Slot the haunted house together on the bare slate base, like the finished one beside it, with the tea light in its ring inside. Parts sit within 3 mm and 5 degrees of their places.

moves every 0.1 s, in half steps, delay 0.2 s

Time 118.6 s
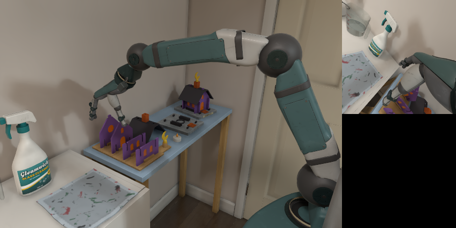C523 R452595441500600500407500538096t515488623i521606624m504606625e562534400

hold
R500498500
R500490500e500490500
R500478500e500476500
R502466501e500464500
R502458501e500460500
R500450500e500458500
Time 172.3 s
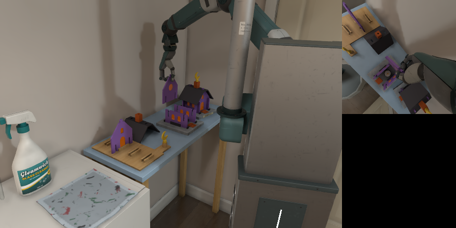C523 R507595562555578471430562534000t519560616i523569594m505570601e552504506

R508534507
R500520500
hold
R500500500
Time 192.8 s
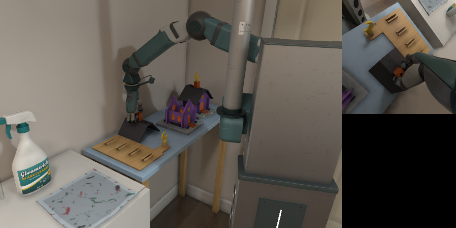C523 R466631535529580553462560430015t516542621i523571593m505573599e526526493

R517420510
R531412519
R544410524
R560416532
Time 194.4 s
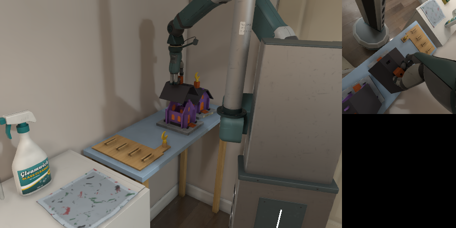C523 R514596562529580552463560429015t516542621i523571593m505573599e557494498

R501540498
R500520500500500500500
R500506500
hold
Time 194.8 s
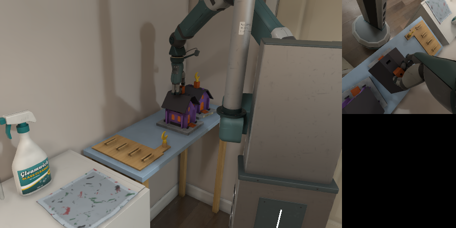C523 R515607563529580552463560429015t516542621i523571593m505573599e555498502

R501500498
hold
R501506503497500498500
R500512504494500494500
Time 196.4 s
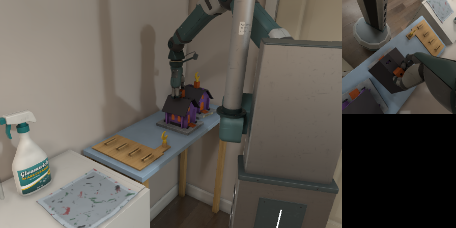C523 R515612563531581550464559427015t516542621i523571593m505573599e553502504

R501502498504500505500
R502502497506500506500
R501502498
hold
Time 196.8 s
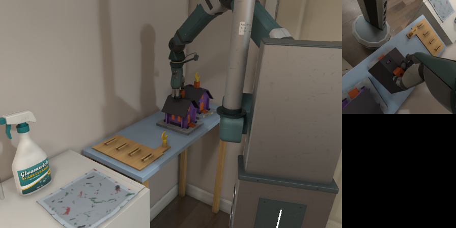C523 R515612563529580552463560429015t517542621i523571593m505573599e554501504

hold
hold
R503502499
R503506499502500501500
R503508499
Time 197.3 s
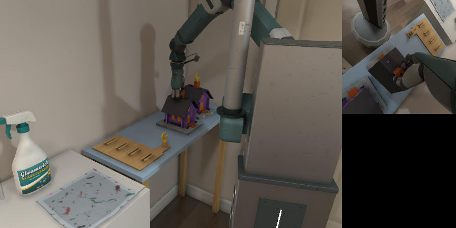C523 R515612563528580553463560429015t517542621i523571593m505573599e554500503

R501506498
R501504498
hold
R500500500
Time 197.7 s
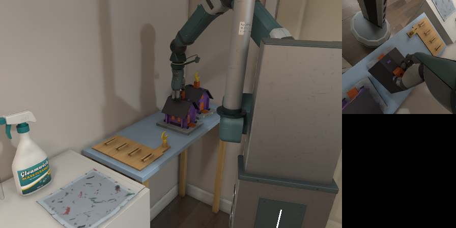C523 R515614563528580554463560430015t517542621i523571593m505573599e554501504

hold
Rt501494501i500499500m500499500
Rt502494500
Rt503494500
Rt501494500i500501500m500501500
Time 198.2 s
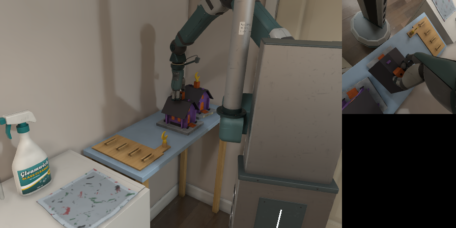C523 R515614563528580554463560430017t517540621i523570593m505572599e554501504

Rt499499500i500501500m500501500
Rt498498501
Rt497496502
Rt498495502
Rt498494502
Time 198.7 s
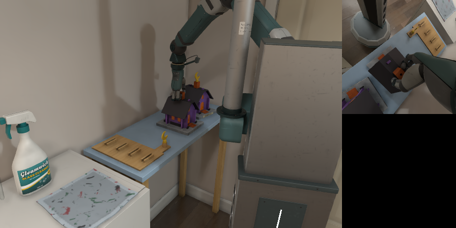C523 R515614563528580554463560430023t517534621i523571593m505573599e554501504

Rt499495502
hold
hold
R499486497
R498468496
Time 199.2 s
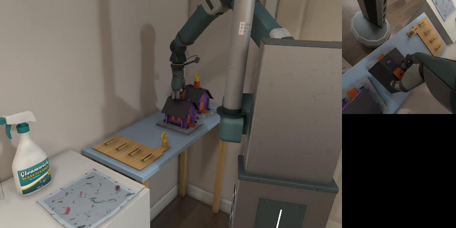C523 R515614563528580554463560430030t515527624i523571593m505573599e554501504

R499450497
R499438497
R498436492
R496438484
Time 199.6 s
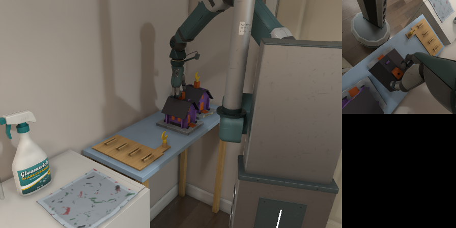C523 R515607563528580554463560430030t515527625i523571593m505573599e556496500

R493454473
R491470469
R494486480
hold
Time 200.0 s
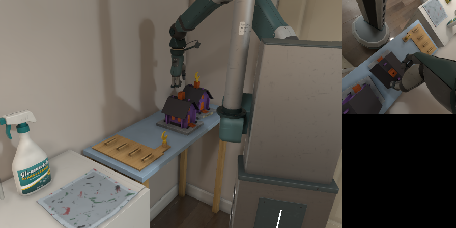C523 R514596559527580554463560430030t515527625i523571593m505573599e559492496

hold
R500500500
hold
hold
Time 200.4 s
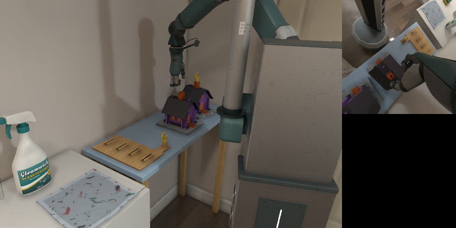C523 R513594557528580554463560430030t515527625i523571593m505573599e559491494

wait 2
Rt500499500i500500503
Rt500491501i499505517m500503506
Rt500477502i499518529m500512517
Rt500469500i499531526m500521521
Rt500470497i499526514m500526518
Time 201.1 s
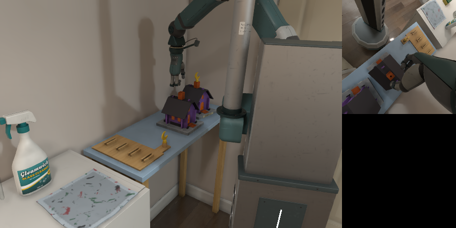C523 R513594557528580554463560430033t515525625i523572599m505573601e559491494

Rt500480496
Ri500504500
Ri500503499m500507501
hold
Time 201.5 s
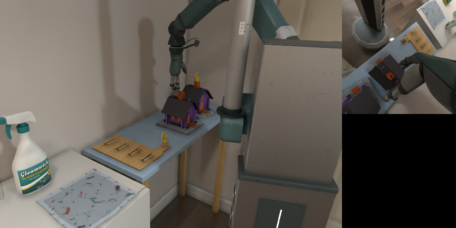C523 R513594557528580554463560430095t515492624i521603625m505600624e559491494

R499502495502504501500t500512502i500491501m500490501
R495510478504512505500t500517501i500489500
R489520461508522510500t500516501i500490500m500488500
R482528445511532516500t500512500i500490500m500489500
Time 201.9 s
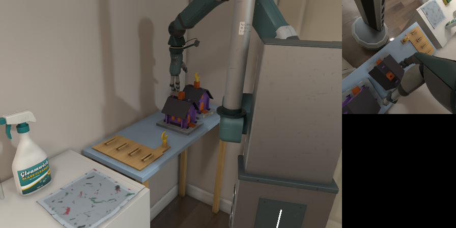C523 R513595556528580554462560430096t515489623i521602625m504604625e559491494

R478536431513538522500t500513500i500488500m500488500
R473540421512544526500t500512500i500488500m500488500
R473544414509546531500t500505500i500490500m500489500
R472544411505548534500t500503500i500495500m500495500
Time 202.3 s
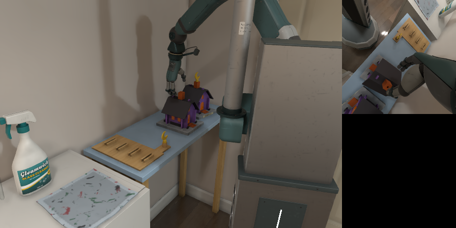C523 R509601544531579553439559448059t515511624i521585626m505585626e560487487

R472544411502548536500t500498500i500499500m500499500
R473544409497546540500t500508499i500495499m500498499
R473544409494544541500t500503500i500498500m500498500
R472546411489542542500t500507499i500494499m500496499
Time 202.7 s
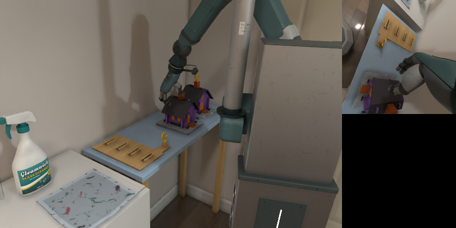C523 R504610528529584546415545472049t515515624i521578626m505578626e559485481

R474546415487538541500t500500501i500499500m499500500
R479546427485532537500t500498500i500501500
R483544439486526531500
R488542458489516522500
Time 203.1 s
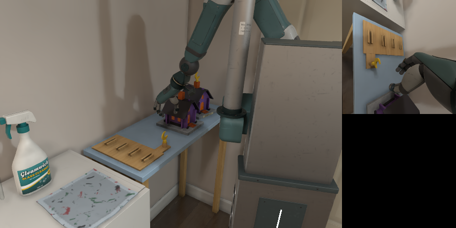C523 R499619510515593534401516498039t515520624i521574625m504575625e554486478

R492534474493508512500
R497520489
hold
hold
